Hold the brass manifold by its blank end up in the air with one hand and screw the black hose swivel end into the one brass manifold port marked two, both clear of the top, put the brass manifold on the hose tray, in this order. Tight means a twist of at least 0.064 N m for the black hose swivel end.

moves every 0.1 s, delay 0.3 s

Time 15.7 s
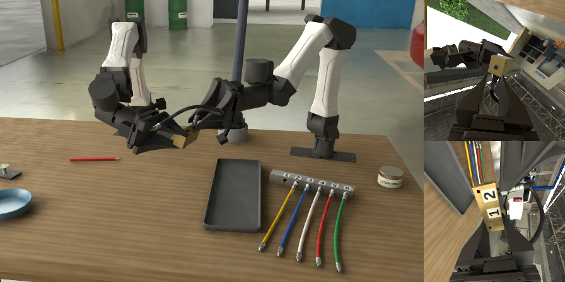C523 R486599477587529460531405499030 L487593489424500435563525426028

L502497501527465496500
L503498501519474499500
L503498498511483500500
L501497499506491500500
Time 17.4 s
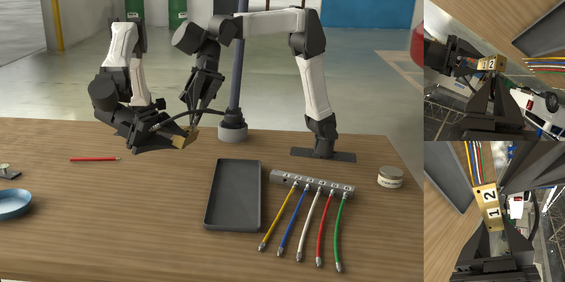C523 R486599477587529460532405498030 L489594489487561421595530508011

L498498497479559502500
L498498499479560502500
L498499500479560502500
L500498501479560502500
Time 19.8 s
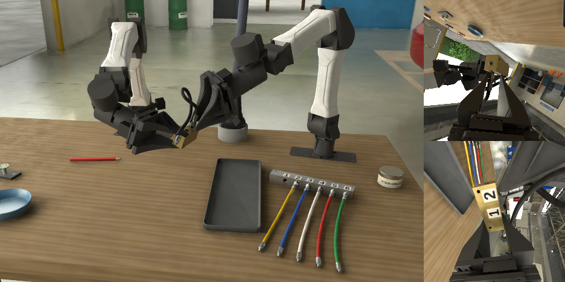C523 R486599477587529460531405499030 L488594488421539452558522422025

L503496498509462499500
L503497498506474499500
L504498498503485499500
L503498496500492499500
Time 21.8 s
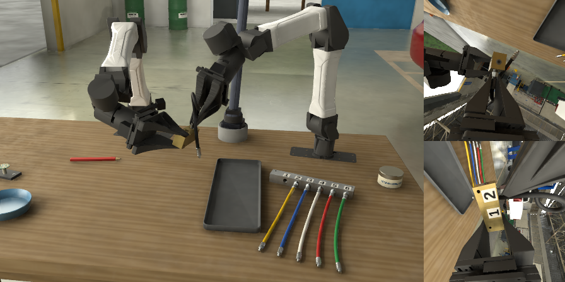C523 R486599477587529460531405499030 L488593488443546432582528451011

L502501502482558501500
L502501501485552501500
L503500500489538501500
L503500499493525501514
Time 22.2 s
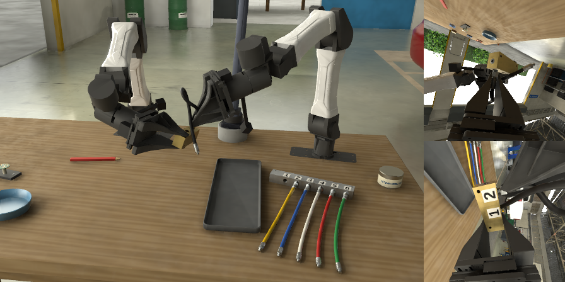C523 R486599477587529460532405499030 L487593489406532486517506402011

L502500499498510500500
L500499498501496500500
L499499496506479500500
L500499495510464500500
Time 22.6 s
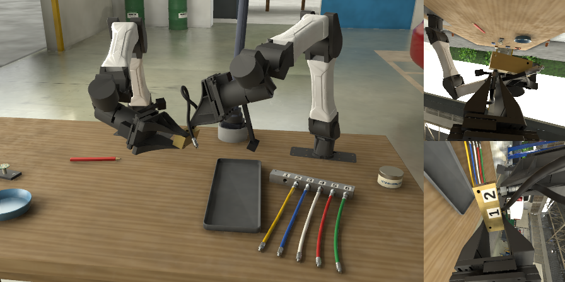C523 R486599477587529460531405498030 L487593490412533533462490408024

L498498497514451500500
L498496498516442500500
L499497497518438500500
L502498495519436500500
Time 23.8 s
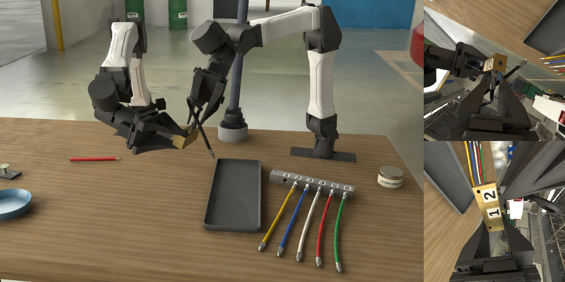C523 R486599477587529460532405499030 L488594488472556422594531488025

L501499495492519500500
L498499497488535502496
L498499497484549503500
L497500499481557502500
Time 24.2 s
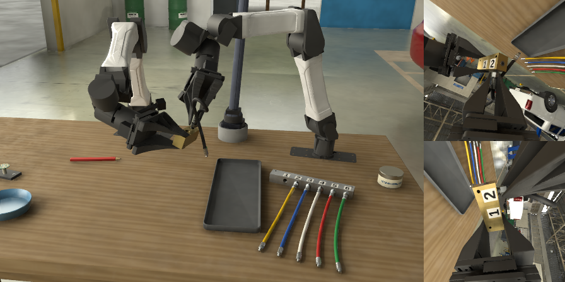C523 R486599477587529460532405499030 L489594488489561422595529510011

L497499500479562502500
L498499501479563502500
L499500502479563502500
L500499502480561503500
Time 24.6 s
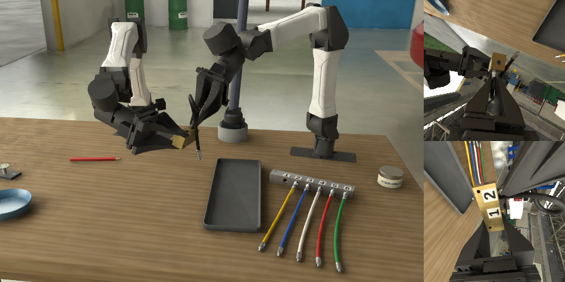C523 R486599477587529460532405499030 L488593488451549428587529461011

L501500502482558502500
L502499501484552501500
L503499501489540501500
L503499500493526501514
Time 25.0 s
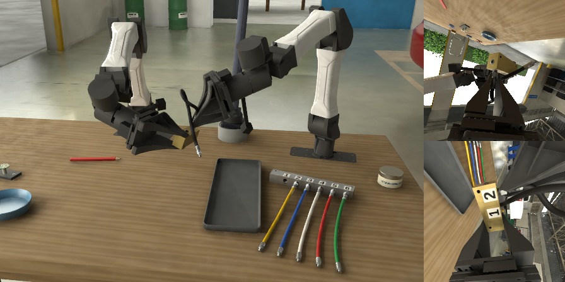C523 R486599477587529460532405499030 L487593489407533486517507402011

L503499499498510501500
L502499498502496500500
L498499498506480500500
L499499496510464499500
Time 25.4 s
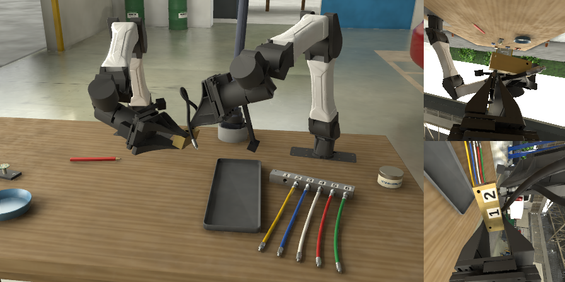C523 R486599477587529460531405498030 L487593490412533533462489408018

L498498498514451500500
L498496498517442500500
L499497497519437500500
L501499496519435500500
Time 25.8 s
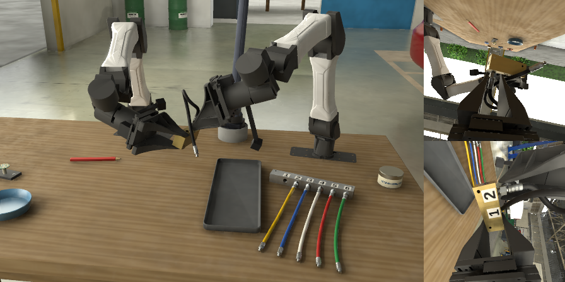C523 R486599477587529460532405499030 L488594489407533516482498402025

L503500495519435499500
L505500497519437499500
L504497497517440499500
L503497497514448498500
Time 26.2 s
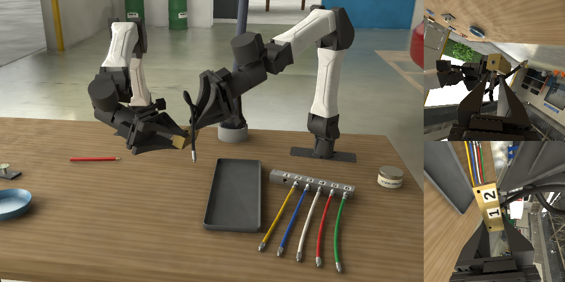C523 R486599477587529460532405499030 L487593489420539454557520420025

L502499498511459498500
L503499498507471498490
L503500498502487499490
L502500497498501499492
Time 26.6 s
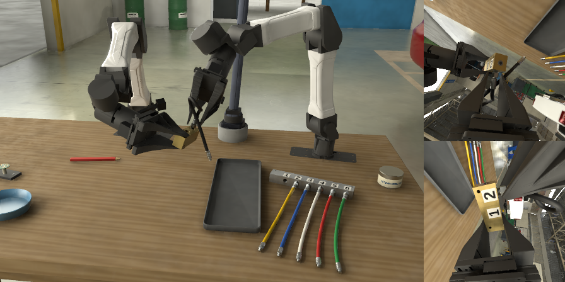C523 R486599477587529460532405499030 L488594488471556422594531488025

L500499497492518501500
L498499498488534501500
L497499498485548502500
L496499499482556502497
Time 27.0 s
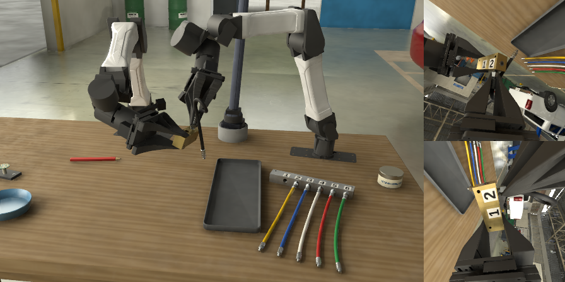C523 R486599477587529460532405499030 L489594488489561422595529510011

L497499500480559503504
L497500501480561503500
L498500501480562502500
L500500502481560502500
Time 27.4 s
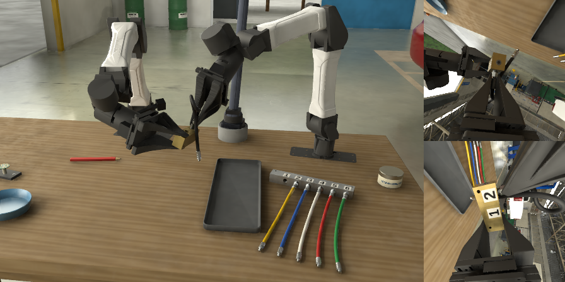C523 R486599477587530460532405499030 L488593488446547431584528453011

L501500502482557502500
L502500502485550502500
L502499501489539502500
L502499500493527501500
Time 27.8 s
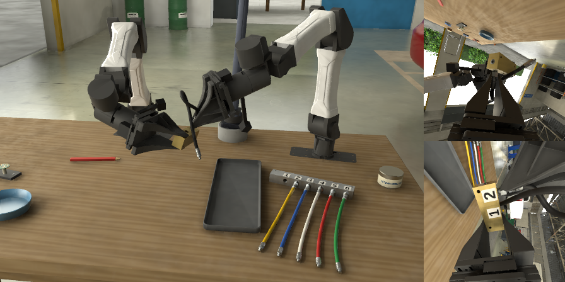C523 R486599477587530460532405499030 L487593489407533482522508403011

L502499500497514500500
L502499500500505500500
hold
L502499499
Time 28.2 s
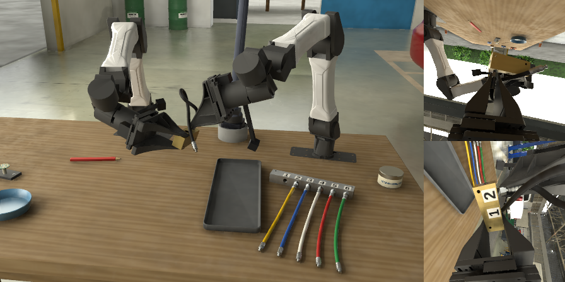C523 R486599477587530460532405498030 L487593489410532528468491406011

hold
L502499499502499500514
L502499499503496500500
L501500499504491500500
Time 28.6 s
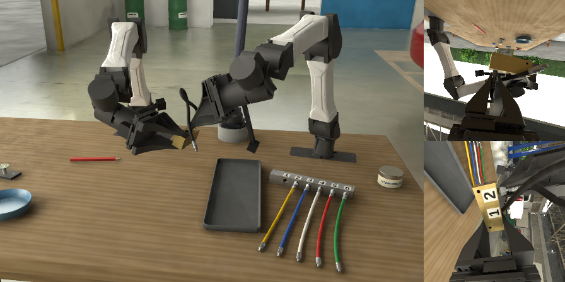C523 R486599477587530460532405498030 L487593489411533531464489408011

L500499497506478500500
L501498495510464499500
L499497497514452499500
L498497497516445500500
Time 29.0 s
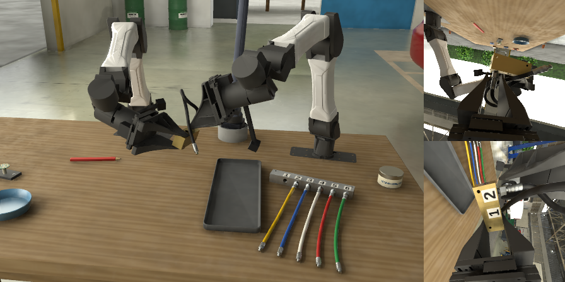C523 R486599477587530460532405499030 L487594490409532526470494405025

L499498496517440500500
L502498494518438500500
L503498494518437499500
L505498495518439499500
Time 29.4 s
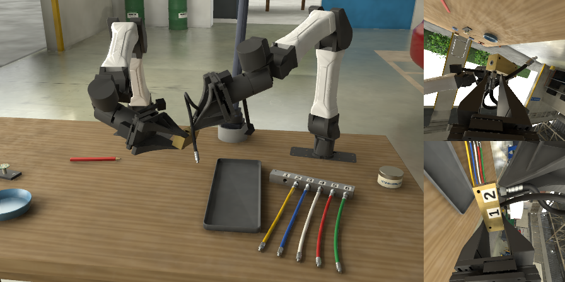C523 R486599477587530460532405499030 L487594489410535474532513406025

L505498496516442499500
L505499497514448498500
L504500498510460498500
L503500497507472498490
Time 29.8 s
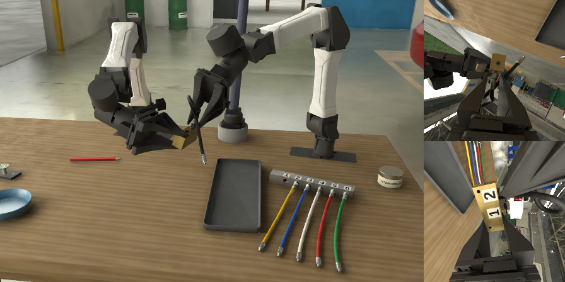C523 R486599477587530460532405499030 L488594488453550427588530464025

L503501498502488498490
L501500497498502499494
L501500496492519500500
L498500498488535501496
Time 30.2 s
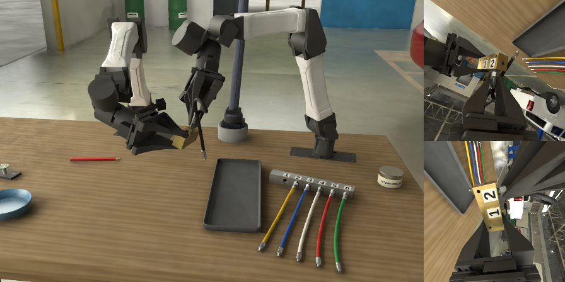C523 R486599477587530460532405499030 L488594488490562422595530511015

L498500498484549502500
L497500499482558502500
L498499500480562502500
L498499501479563502500
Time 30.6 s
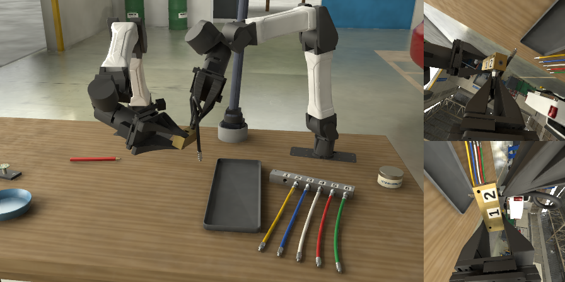C523 R486599477587530460532405499030 L488593488466553422593530480011

L499499502479563502500
L500499503480563502500
L501499503482558502500
L501499502484552502500
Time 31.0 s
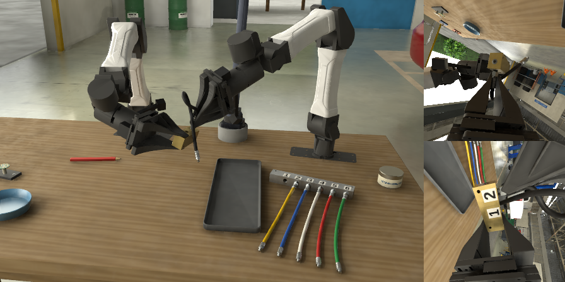C523 R486599477587530460532405499030 L487593488415537462547517413011

L502499501489539502500
L502499500493526501514
L502498500498511501500
L502498499502497500500
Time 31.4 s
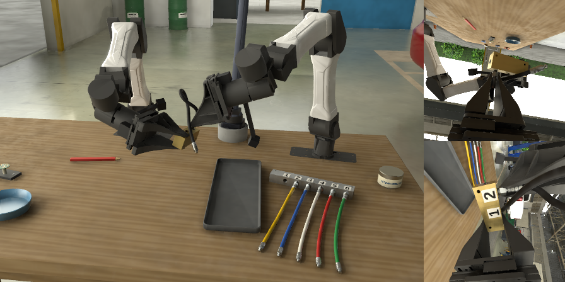C523 R486599477587530460532405498030 L487593489408533522474493404011

L498498498506480500500
L499499495510464500500
L498497497514450500500
L498496497516442500500
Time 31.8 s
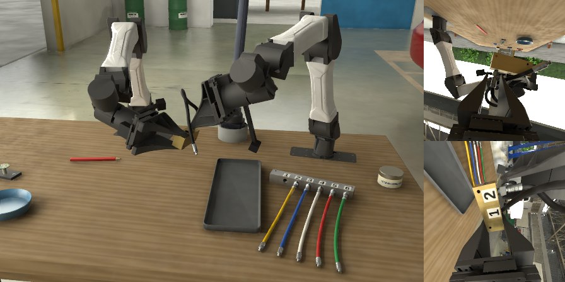C523 R486599477587530460532405498030 L488593490411533531464493407025

L499496496518438500500
L502498495519436500500
L503498494518436500500
L505499495518435498500
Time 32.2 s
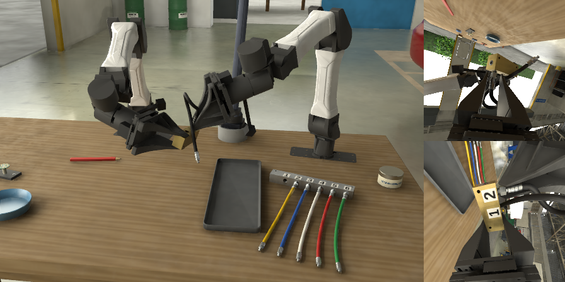C523 R486599477587530460532405498030 L487594489409535477528512405025

L505496496516440498500
L504497497514447498500
L503500499510460499500
L503501498507472499490
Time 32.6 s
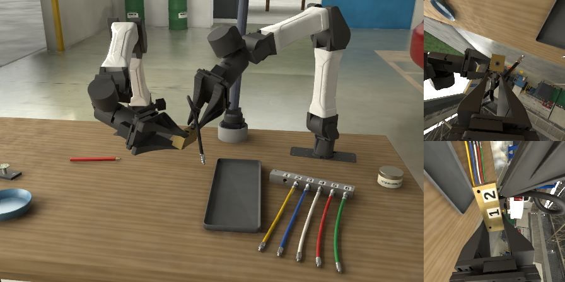C523 R486599477587530460532405498030 L488594488452550428588529462025

L503501497503487499490
L502500497498501499490
L501500498493519500493
L500501498488534501500
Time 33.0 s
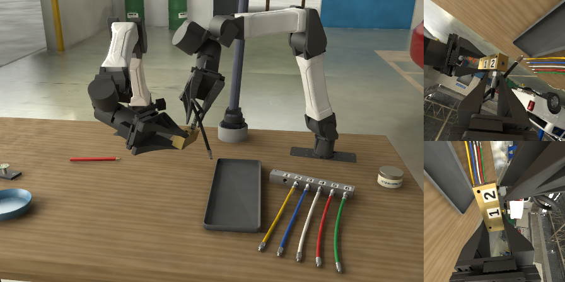C523 R486599477587530460532405498030 L488593488489561422595530511016

L498500498485547502500
L497500499482556502500
L497500500481559502500
L497500501480560502500
